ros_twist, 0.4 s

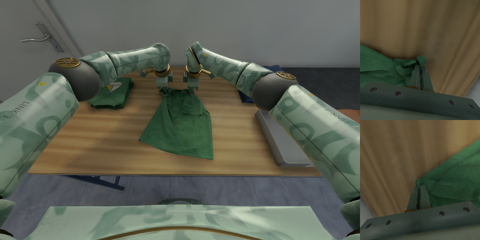R 661 -59 32, 21 1 -98, -98 1 -21, 4. L 668 77 30, 20 -2 -98, 98 -4 20, 5. Base. Head 0 55. Camera 158 0 472, 57 0 -82, 0 -100 0

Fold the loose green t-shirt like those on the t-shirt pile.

right_twist: {linear: {x: 0.000, y: 0.000, z: 0.000}, angular: {x: 0.00, y: 0.00, z: 0.00}}
right_gripper: {position: 0.000}
left_twist: {linear: {x: 0.009, y: 0.000, z: 0.001}, angular: {x: 0.00, y: -0.03, z: 0.00}}
left_gripper: {position: 0.015}
cmd_vel: {linear: {x: 0.000, y: 0.000}, angular: {z: 0.000}}
head: {pan: 0.00, tilt: 0.00}
